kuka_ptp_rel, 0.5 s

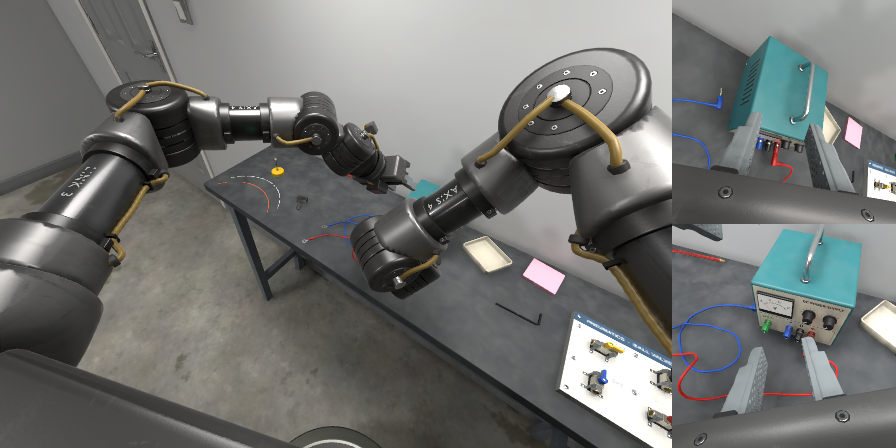R joints 107 -17 -132 111 -80 -41 36, 562 -38 130, 82 -6 -57, 7 -97 21, 35. L joints 93 22 -97 92 -39 -15 -36, 665 4 195, 50 -54 -67, -32 -84 44, 42. Torso joints 766. Camera 127 21 612, 66 18 -73, 26 -97 0

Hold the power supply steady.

R: PTP_REL {A1 -2.06, A2 -5.26, A3 -2.47, A4 -9.36, A5 -1.59, A6 11.86, A7 19.97}
R: GRIP(34.0)
L: PTP_REL {A1 -1.58, A2 -5.06, A3 0.84, A4 -7.45, A5 2.43, A6 2.60, A7 -0.70}
L: GRIP(42.1)
